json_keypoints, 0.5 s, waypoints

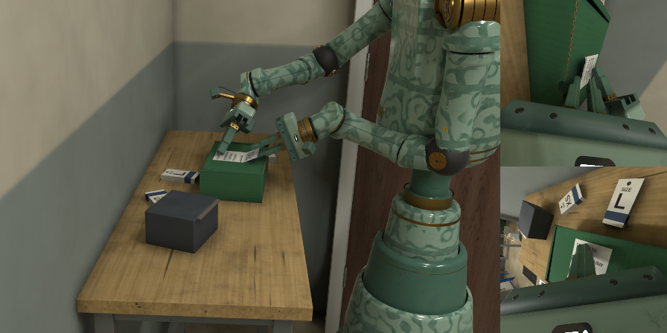R 541 13 92, 37 62 -69, 40 -78 -49, 0. L 450 19 94, 90 -3 -43, 43 -2 90, 13. Base. Camera 427 1348 542, 3 -94 -35, -100 -4 3
{"right": {"points": [496.7, -61.6, 174.4, 536.7, 21.1, 96.5, 544.6, 5.6, 86.7]}, "left": {"points": [341.6, 22.9, 145.7, 457.0, 18.3, 109.3, 442.9, 19.1, 79.5]}, "base": [0.0, 0.0, 0.000]}

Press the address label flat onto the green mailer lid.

{"right": {"points": [497.2, -61.0, 171.4, 536.1, 22.8, 93.8, 545.8, 3.8, 81.9]}, "left": {"points": [324.6, 60.1, 155.9, 436.2, 30.6, 119.1, 422.8, 35.3, 89.3]}, "base": [-0.1, 0.1, 0.000]}
